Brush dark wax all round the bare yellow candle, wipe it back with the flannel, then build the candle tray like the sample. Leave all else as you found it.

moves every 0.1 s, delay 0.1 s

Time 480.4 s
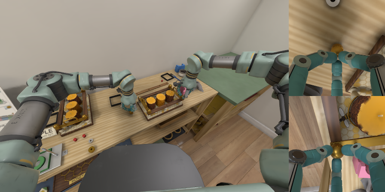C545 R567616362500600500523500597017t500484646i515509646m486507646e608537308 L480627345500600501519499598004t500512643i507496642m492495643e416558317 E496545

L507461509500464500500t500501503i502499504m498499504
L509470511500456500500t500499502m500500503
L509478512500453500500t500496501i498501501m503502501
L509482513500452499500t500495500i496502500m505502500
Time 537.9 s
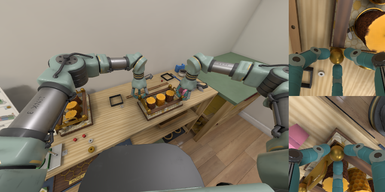C545 R567618362500600501417500444026t500479646i518512646m483512646e611549307 L495617365500600500589500455028t500522646i518488646m481490646e440545321 E496545

Lm499499501
R499498498500496500500 L499499498500496500500i501500500
R499498498500489500500 L499499498500489500500
R499498499500476499500m498501500 L499499498500476500500m500499500
R499498499500462499500t500499500i501500500m498500500 L499499498500462500500
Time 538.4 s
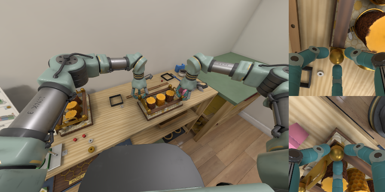C545 R567618362500600500420500440026t500479646i518512646m483512646e611549307 L495617365500600500591500459031t500523647i520488646m480489647e440545321 E496545

R499498499500452499500t500499501i502500501 L499499499500451500500
R499499499500447500500t500498501m498500501 L498499499500447500500
R499498499500451500500 L499498499500451500500
R499498499500461500500m499500500 L499498498500461499500
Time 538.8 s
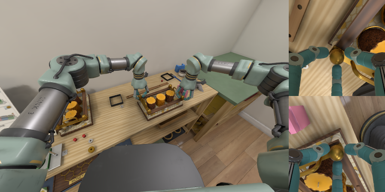C545 R567618362500600500464500407030t500477647i519512647m480512646e611547307 L494617365500600500599500514031t500523647i520488646m480488647e440546321 E496545

R499498498500474500500i501499500 L499498498500474500500
R499499498500486500500 L499499498500486500500
Ri501500500
hold
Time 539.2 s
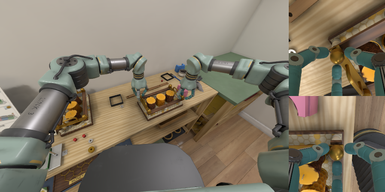C545 R567618362500600500492500400030t500477647i520511647m480512646e611546307 L495617365500600500591500542031t500523647i520488646m480488647e440547321 E496545

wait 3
R499498499
L499500499
hold
R499499499
hold
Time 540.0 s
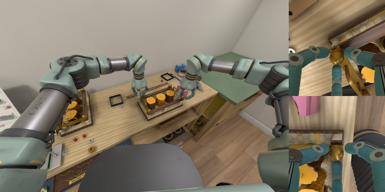C545 R567617362500600500493500400031t500477647i520512647m480512646e611546307 L495618365500600500590500543031t500523647i520488646m480488647e440547321 E496545

hold
Rt500505500i495497500m503498500 Lt500495500i496503500m505503500
R499498499
Rt500505500i495497500m503498501 Lt500495500m505503500
Rt500501500i495497500m503498501 Lt500500499i496502500m505503500
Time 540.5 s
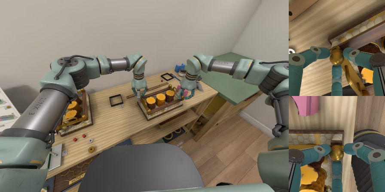C545 R567618362500600500493500400025t500480647i518510647m482511646e610546307 L495618365500600500590500543024t500520647i518490646m483490647e440547321 E496545

Ri499499499m504497500 Lt500495498i495503498m507504497
Rt500506498i493496496m506496497 Lt500485493i483510490m518510489
Rt500516493i481489489m517490490 Lt500477488i473516481m528516480
Rt500520489i475486484m522487485 Lt500475486i470517478m530517477
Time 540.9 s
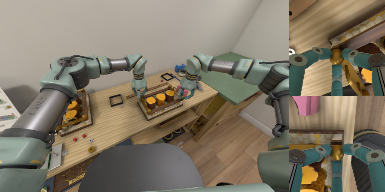C545 R567618362500600500493500400020t500482647i516509647m484509647e610546307 L495618365500600500590500543019t500518646i516491646m486492646e440547321 E496545

Rt500518490i476487485
Rt500519490i475487484m523486485
R499498498500502499500t500517491i477487485m521487486 L498497499501502500500
R499498498500506500500e496498503 L498497499501506500500
R499498498500512500500t500518490i475487484m522486485 L498497499500512500500
R499498498500519500500t500521488i472486481m525484482 L498497499500519500500
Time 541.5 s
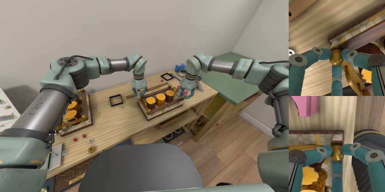C545 R567618362500600500489500401019t500483646i516508646m485510646e610546307 L495618365500600500592500539018t500517646i515491646m485492646e440547321 E496545

R499498498500527500500t500523487i469485478m527483479 L498497499500526500500
R499498498500533500500t500524486i467485477m528481478 L499497498501533500500
R499498498500537500500i466487477m526480479 L499497498500537500500i475519479m532512477
R499499498500539500500i465490477m525478479 L499497497500539500500
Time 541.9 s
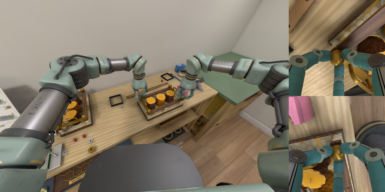C545 R567618362500600500465500406018t500484646i517504646m487512646e610546307 L494618365500600500599500516018t500517646i512489645m483496646e440546321 E496545

R499499498500537500500 L499497497500537500500i478522480m535508477
R499499498500534500500i464492477m523476480 L499497497500534500500e502504500
R499499498500528500500 L499497498500529500500
R499499498500521500500i464494478m521474480 L499497498500522500500i479524480m535506477
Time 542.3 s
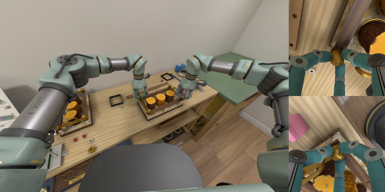C545 R567617362500600500427500432017t500484646i517503646m489513645e610548307 L494618365500600500596500470018t500517646i512488645m483497646e440546321 E496545

R499499498501514500500 L499497498500514500500
Rt501523487i464496478m520472479 Li479525480m536504478
Rt501522487i466498480 L499497498501504499500
Rt501523487i467499481m521471478 Li478527479m535503479
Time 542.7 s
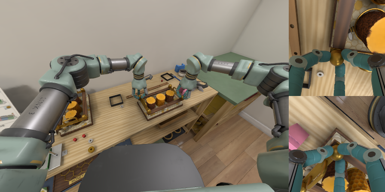C545 R567617362501600500418501443015t500485645i514502645m489513646e611548307 L494618365500600500590500457018t500517646i512488645m484497645e440546321 E496545

Rt501523487m520470478
Rt501523487i466500481m520469477 L499497499500501500500t499477486i479528478m535501479
hold
Rt501523487i466502481m520468477
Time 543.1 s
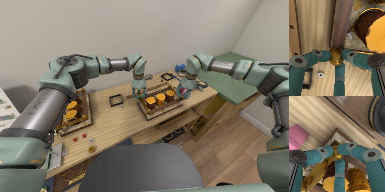C545 R567617362501600500417501444015t500485645i514502645m489513645e611548307 L494618365500600500590500456018t500517646i513488646m484497645e440546321 E496545

Rt501518491i473499486m518475483 Lt499482491i480522483m529503485
Rt500506497i492499496m507492496 Lt500494497i493508496m509502496
Rt500499500i501500500m499500500 Lt500501500i501500500m499500500
Rt500498500i502501500m498501500 Lt500502500i502499500m498499500
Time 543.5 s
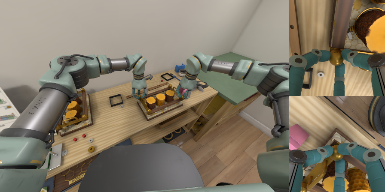C545 R567617362501600500417501444016t500484646i514502645m489513646e611548307 L494618365500600500590500456019t500517646i513488646m484497645e440546321 E496545

Rt500497500i502502500m496501500 Lt500503500i503499500m498498500
Rt500496500i503503501m496501500 Lt500503500i503499500m498497500
Rt500494501i507508502m493500501
Ri508510503m494498501
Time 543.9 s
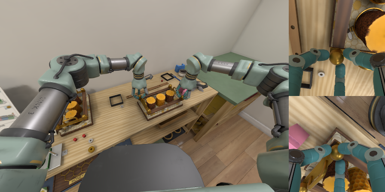C545 R567617362501600501417501445022t500480646i516502644m486515646e611548307 L495617365500600500589500455026t500521646i516486646m480496646e440546321 E496545

Ri508510502 Li501500500m499498500
Ri502505501m497498500 Lt500501500i502501500m499496500
R499498499i499502500 Lt500502500i503502500m499495501
Ri497500500
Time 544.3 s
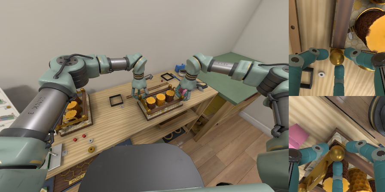C545 R567618362500600501417501444034t500476647i524512647m480513647e611549307 L494618365500600500589500455029t500522646i518486646m479493646e440546321 E496545

Li502501500m500497500
Lm500498500
R499497499 L499497498
R499490499 L499490498
R499481498 L499482498
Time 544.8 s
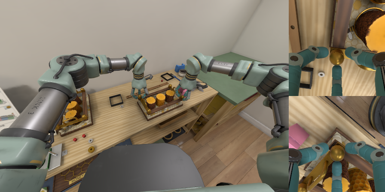C545 R567618362500600501417501444033t500476647i521512646m479512646e611549307 L494618365500600500589500455032t500524646i521487646m479488646e440546321 E496545

R499475498 L499476499
R499475498 L499475499
R499482499 L499481499
R499490499
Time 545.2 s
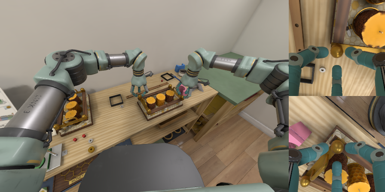C545 R567611362500600501417501444033t500476647i521512646m479512646e611545307 L494611365500600500589500455032t500524646i521487646m479488646e440542320 E496545

hold
hold
L499499498
hold
R499499498500497500500t500501500i499500500m501499500
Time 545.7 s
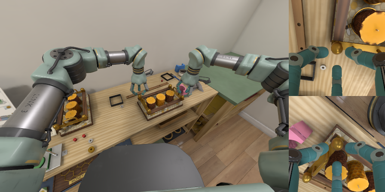C545 R567609362500600501417501444033t500476647i521512646m479512646e611544307 L494609365500600500589500455032t500524646i521487646m479488646e440540320 E496545

R499500499500491500500
R499502499500480500500
R499505499500469500500
R499507499500459500500
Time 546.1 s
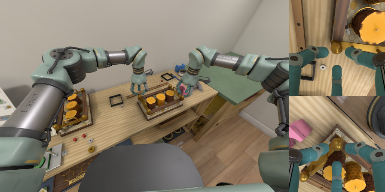C545 R567610362500600500423500437031t500477647i520512646m480512646e611544307 L494609365500600500589500455032t500524646i521487646m479488646e440540320 E496545

R499508499500451500500
R499509499500450500500
R499510499500455499500
R499511499500467499500
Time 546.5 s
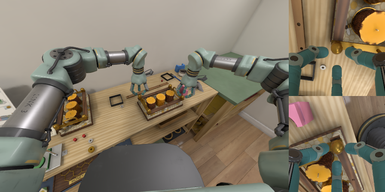C545 R567613362500600500470500405031t500477647i520512646m480511646e610544307 L494609365500600500589500455032t500524646i521487646m479488646e440540320 E496545

R499512498500481500500
R499510498500491500500
hold
hold
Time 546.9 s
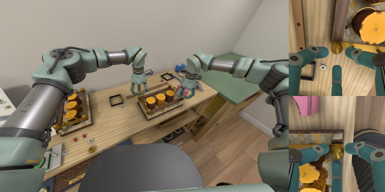C545 R567617362500600500492500400031t500477647i520512646m480511646e610545307 L494609365500600500589500455032t500524646i521487646m479488646e440540320 E496545

hold
hold
Rt500505500i496497500m504498500
hold
Rt500505500i496497500m504498500
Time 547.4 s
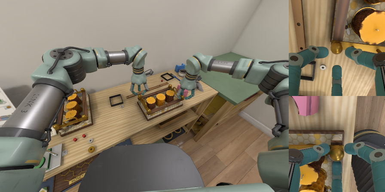C545 R567618362500600500493500400026t500479647i519511647m481511646e610546307 L494609365500600500589500455032t500524646i521487646m479488646e440540320 E496545

Rt500505500i496498500m504498500
Rt500504498i495497498m505497498
Rt500514493i483490490m517490490
Rt500522487i473484481m527484481
Rt500524485i470483478m530483478
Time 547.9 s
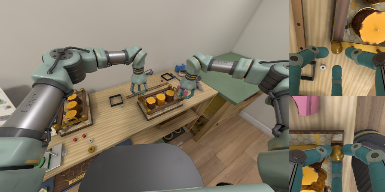C545 R567618362500600500493500400020t500483646i516509646m484509646e610546307 L494609365500600500589500455032t500524646i521487646m479488646e440540320 E496545

Rm529484479
Rt500523486
R499497498500502500500t500523487
R499497498500506500500
R499497499500513500500
R499498499500520500500
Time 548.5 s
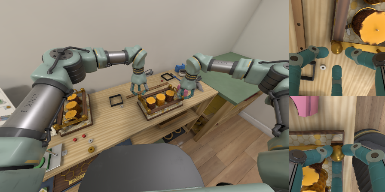C545 R567618362500600500487500401018t500484646i516508646m485509646e610546307 L494609365500600500589500455032t500524646i521487646m479488646e440540320 E496545

R499498499500528500500
R500498498500533500500
R500498498500536500500i468486478m525482480
R500498498500534500500i467488478m523480481
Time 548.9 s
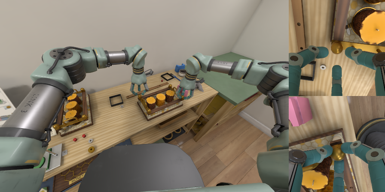C545 R567618362500600500459500409019t500484646i518505646m489512645e610547307 L494609365500600500589500455032t500524646i521487646m479488646e440540320 E496545

R499498498500529500500i466490478m522478481
R499498498500521500500t500520489i468494481m519477483
R499498498500514500500t500522487i464494478m519474481
Ri464495478
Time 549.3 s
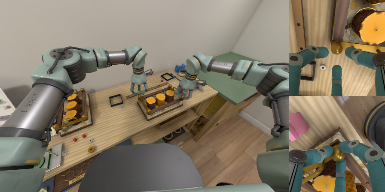C545 R567618362500600500433500425018t500484645i518502645m490514645e610548307 L494609365500600500589500455032t500524646i521487646m479488646e440540320 E496545

Rt501522487i465497478m518472480
Rt501522487i465498478m518471480
Rt501522487i464499478m518470479
Rt501522487m518469479
Rt501517491i471497484m516476484
Rt500506497i491498496m506492496
Rt500499500i501500500m499500500
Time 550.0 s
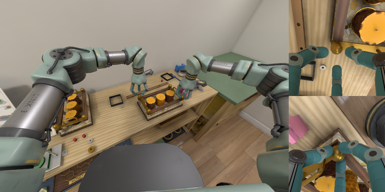C545 R567618362500600500431500428018t500484645i517502645m490514645e610548307 L494609365500600500589500455032t500524646i521487646m479488646e440540320 E496545

Rt500498500i501502500m498501500
Rt500497500i501503500m497501500
Rt500497500i502503500m496501500
Rt500495500i502506500m493499501
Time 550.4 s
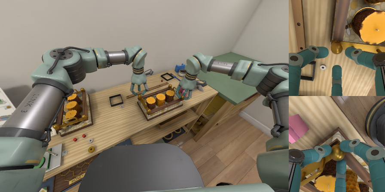C545 R566618362500600500430500428025t500480646i521503646m487516645e610548307 L494609365500600500589500455032t500524646i521487646m479488646e440540320 E496545

Ri503507500m493498501
Rt500497501i500507501m494497501
hold
hold
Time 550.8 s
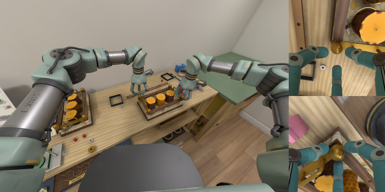C545 R566618362500600500430500428033t500476646i522511646m480513646e610549307 L494609365500600500589500455032t500524646i521487646m479488646e440540320 E496545

Ri499501500m499499500
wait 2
R500497498
R500490498
R499481498
R499476499
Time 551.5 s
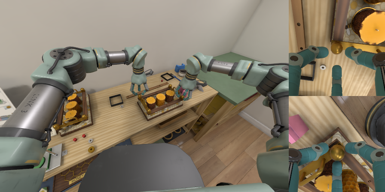C545 R567616362500600500430500428033t500476647i521512646m479512646e611547307 L494609365500600500589500455032t500524646i521487646m479488646e440540320 E496545

R499475499
R499482499
hold
hold
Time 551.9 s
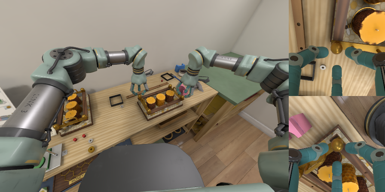C545 R567610362500600500430500428033t500476647i521512646m479512646e611544307 L494609365500600500589500455032t500524646i521487646m479488646e440540320 E496545

hold
R499498499
hold
R499493498 L499494498
R499486498 L499486498
